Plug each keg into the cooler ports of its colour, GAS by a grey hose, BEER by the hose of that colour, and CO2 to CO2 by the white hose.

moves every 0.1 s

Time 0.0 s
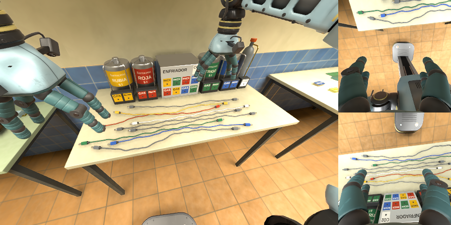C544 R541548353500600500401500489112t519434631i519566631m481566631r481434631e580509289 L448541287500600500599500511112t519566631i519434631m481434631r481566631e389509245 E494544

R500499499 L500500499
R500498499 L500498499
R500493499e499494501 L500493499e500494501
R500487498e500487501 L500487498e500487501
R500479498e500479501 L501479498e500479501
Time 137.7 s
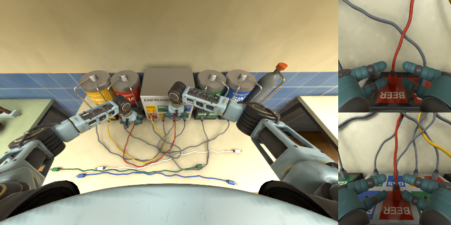C556 R508644341500600504400501498026t519479609i519521609m481521609r481479609e572580297 L439662339499600505400500496026t519521609i519479609m481479609r481521609e397585276 E500556

R516481461499519501500 L463459461499478499500
R518493457499524501500 L452472458499474499500
R518502458499525500500 L445485457498472499500
R518511460498526500500 L440497458498471499500
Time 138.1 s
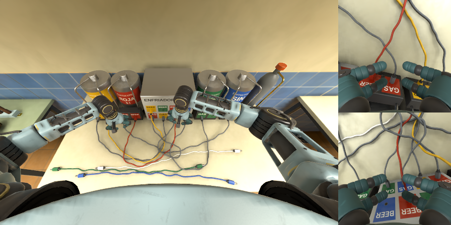C556 R512639330500600504402499519026t519479609i519521609m481521609r481479609e582582293 L427652328499600505404501472026t519521609i519479609m481479609r481521609e382576264 E500556

R517515462498526500500 L438503459498471499500
R517518462498526501500 L437507460499472500500
R517518462499526501500 L438507460499472500500
R517519462499526501500 L439507459499472500500
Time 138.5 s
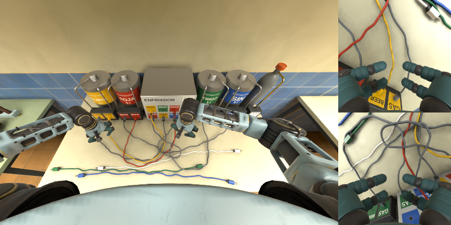C556 R519645316501600503414499552026t519479609i519521609m481521609r481479609e590587286 L403653313499600503422501438026t519521609i519479609m481479609r481521609e374563249 E500556

R517518461499526501500 L439507458499473500500
R517518461499526500500 L439507457499473499500
R518517461499526500500 L440507457499473499500
R518517461499525500500e519504476 L440506457499473500500
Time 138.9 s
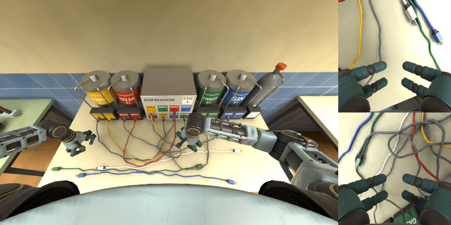C556 R525651303501600502435499576026t519479609i519521609m481521609r481479609e597591277 L381656298500600502446501416026t519521609i519479609m481479609r481521609e371550241 E500556

R518518460499525501500 L441506457499473500500
R518519459499525501500 L441507457499474500500
R518519458499525501500 L442508457499474500500
R518519460499523501500 L446511460499476500500
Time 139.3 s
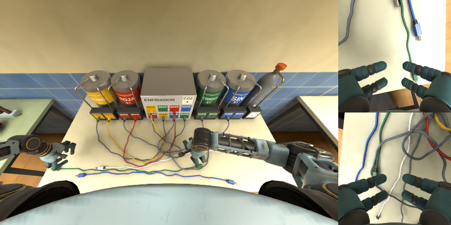C556 R531658289500600501460499592026t519479609i519521609m481521609r481479609e603592267 L361659284501600501475501403026t519521609i519479609m481479609r481521609e371543238 E500556

R516518463499520500500 L453513465499478500500
R513516470499514500500 L464514473500483500500
R509512478500510500500 L475512481500487501500
R506507488 L486507489500493501500
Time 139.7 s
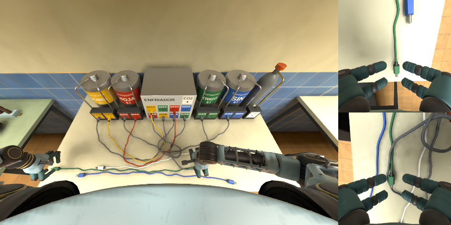C556 R535663278500600500480500598026t519479609i519521609m481521609r481479609e608592260 L347664274501600500498500400026t519521609i519479609m481479609r481521609e371546238 E500556

R504503494
R502501498
hold
L502500499500500500500
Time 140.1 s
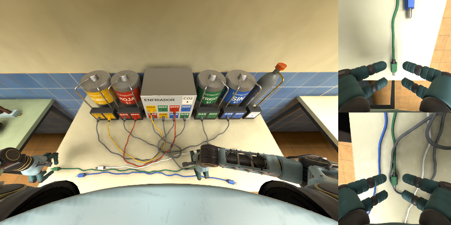C556 R536664277500600500481500598026t519479609i519521609m481521609r481479609e608591258 L345664273500600500501500400026t519521609i519479609m481479609r481521609e371546238 E500556

L501500499
hold
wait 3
L502498499
hold
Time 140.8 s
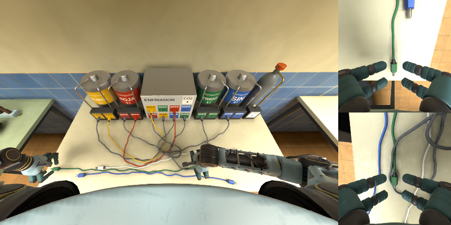C556 R536664277500600500481500598026t519479609i519521609m481521609r481479609e608592259 L345665273501600500501500400026t519521609i519479609m481479609r481521609e371547238 E500556

hold
L502499499
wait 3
R502502500499500505500 L501508499
R502505501498500509500 L502518500
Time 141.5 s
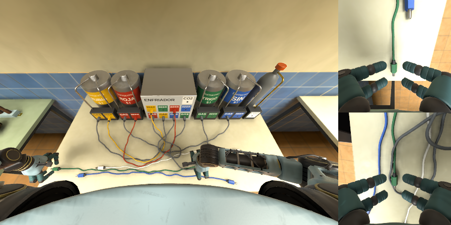C556 R536664277499600500481500598026t519479609i519521609m481521609r481479609e609591258 L345665273500600500501500400026t519521609i519479609m481479609r481521609e371547238 E500556

R502509502497501515500 L503530500
R502512503496501519500 L503535500500499501500
R502515504496501521500 L502532499
R502517504497501521500 L502525499
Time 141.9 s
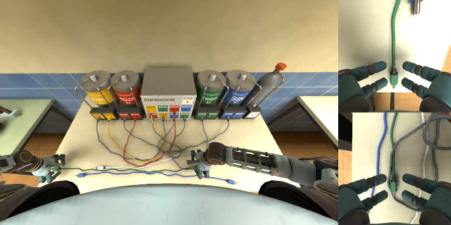C556 R536668278480598495482501598026t519479609i519521609m481521609r481479609e613586255 L346676273501600500501500400026t519521609i519479609m481479609r481521609e372556241 E500556

R502518503498501515500 L501516499
R502517502499500509500 L501510499
R501514505 L501505499
R499510509
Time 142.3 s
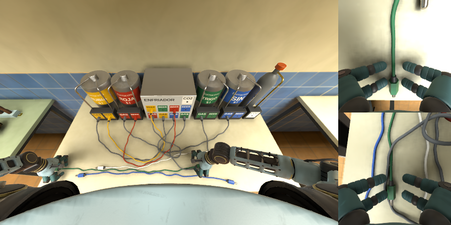C556 R535674279466594493482500598026t519479609i519521609m481521609r481479609e614585254 L345680273500600500501500400026t519521609i519479609m481479609r481521609e372560242 E500556

R497506516
R496504520
R496502519
R497501514
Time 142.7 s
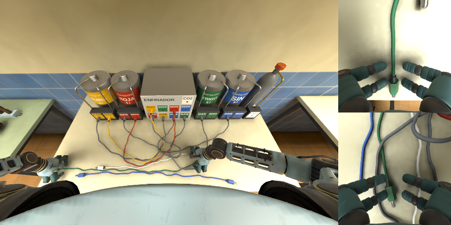C556 R534676285466594493482500598026t519479609i519521609m481521609r481479609e611588257 L345680273500600500501500400026t519521609i519479609m481479609r481521609e372560242 E500556

R498500508
R499500503 Lt500501501
Lr500501501
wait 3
Li500500501
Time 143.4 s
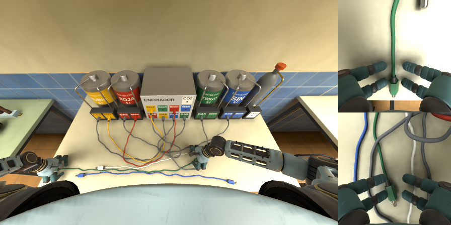C556 R534676288466594494482500598026t519479609i519521609m481521609r481479609e611588258 L345680273500600500501500400026t519521609i519479609m481479609r481521609e372560242 E500556

R499500500
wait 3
R499500499501499499500
R499500498501497497500
R499499497502495494500r500499499
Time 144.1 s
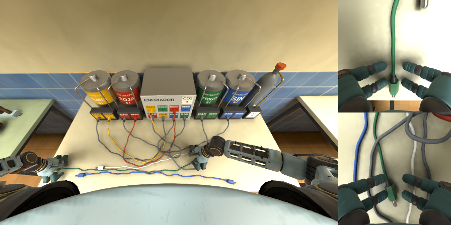C556 R534676287468595494480500598026t519479609i519521609m481521609r481479609e610589258 L345680273500600500501500400026t519521609i519479609m481479609r481521609e372560242 E500556

R499499496503493492500 Lr500502501
R498499495504491490500
R498499494504490489500r500500501e491506510
R498499495504490488500
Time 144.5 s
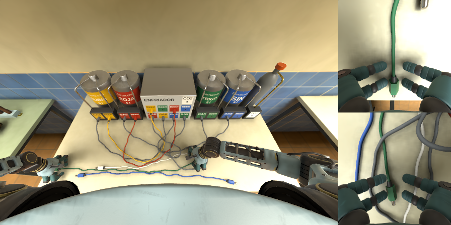C556 R533676286480598495470499595026t519479609i519521609m481521609r481478609e608590260 L345680273500600500501500400026t519521609i519479609m481479609r481521609e372560242 E500556

R498500494504490488500 Lt500501501m500499501
R498500494504489488500r500501500
R498500494504489488500 Lt500501502i500500502
R498503495504491490500
